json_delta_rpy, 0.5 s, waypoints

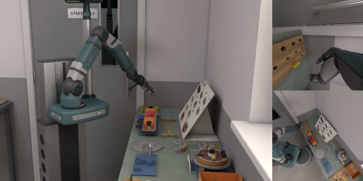R 59 610 119, 50 51 -70, -72 69 -1, 25, tips 15 19 124, 15 75 125, 6 44 74. Base. Camera 1550 -797 627, -74 63 -23, 64 77 1

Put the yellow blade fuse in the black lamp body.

{"arm": {"position": {"x": 8.7, "y": 23.4, "z": -69.0}, "rotation": {"roll": 0.8, "pitch": 0.0, "yaw": -0.9}, "grip": 0.25, "thumb": {"thumb_x": 0.2, "thumb_y": -0.5, "thumb_z": 0.0}, "index": {"index_x": 0.0, "index_y": -0.3, "index_z": 0.0}, "middle": {"middle_x": 0.0, "middle_y": -0.5, "middle_z": -0.4}}}
